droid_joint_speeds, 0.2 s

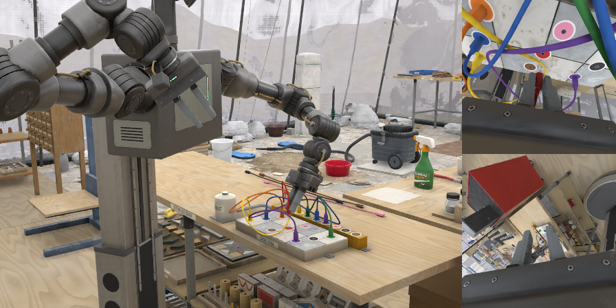R joints 146 85 -96 138 -79 36 34, 358 -362 501, 37 47 -80, -70 -42 -57, 24. L joints 52 63 -79 115 -67 7 15, 313 299 107, -28 -46 -84, 86 -51 -1, 13. Torso joints 911. Base. Camera 882 -1325 659, -42 88 -21, 90 43 -2

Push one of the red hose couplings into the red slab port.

[0.00, 0.01, 0.00, -0.01, -0.01, 0.00, -0.02, 0.78, -0.14, -0.10, -0.05, -0.22, 0.11, -0.08, -0.18, 1.00, 0.000, 0.000, 0.000, 0.00]
